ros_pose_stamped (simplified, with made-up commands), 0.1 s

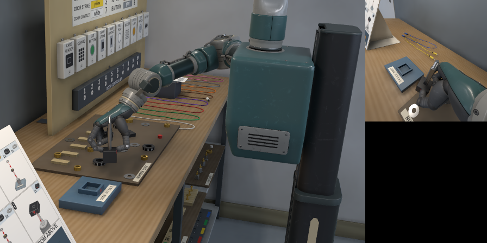R 431 -102 78, -17 38 -91, 89 45 2, 19, tips 21 23 107, 17 68 108, 6 45 63, -10 43 56, -22 42 51. Base. Camera 16 1088 605, 17 -93 -32, -98 -20 6
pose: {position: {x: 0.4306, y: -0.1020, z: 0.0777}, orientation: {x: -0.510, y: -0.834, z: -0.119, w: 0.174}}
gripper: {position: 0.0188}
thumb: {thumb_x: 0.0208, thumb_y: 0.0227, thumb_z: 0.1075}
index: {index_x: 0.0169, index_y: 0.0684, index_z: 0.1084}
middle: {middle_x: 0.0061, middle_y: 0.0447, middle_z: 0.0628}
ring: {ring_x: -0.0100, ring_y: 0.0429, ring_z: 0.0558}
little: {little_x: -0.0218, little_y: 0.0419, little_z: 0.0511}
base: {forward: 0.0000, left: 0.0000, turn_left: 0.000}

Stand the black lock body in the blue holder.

pose: {position: {x: 0.4324, y: -0.0530, z: 0.0774}, orientation: {x: -0.575, y: -0.791, z: -0.128, w: 0.167}}
gripper: {position: 0.0036}
thumb: {thumb_x: 0.0217, thumb_y: 0.0416, thumb_z: 0.0991}
index: {index_x: 0.0199, index_y: 0.0514, index_z: 0.1003}
middle: {middle_x: 0.0061, middle_y: 0.0445, middle_z: 0.0626}
ring: {ring_x: -0.0104, ring_y: 0.0425, ring_z: 0.0558}
little: {little_x: -0.0213, little_y: 0.0415, little_z: 0.0514}
base: {forward: -0.0001, left: -0.0001, turn_left: 0.000}
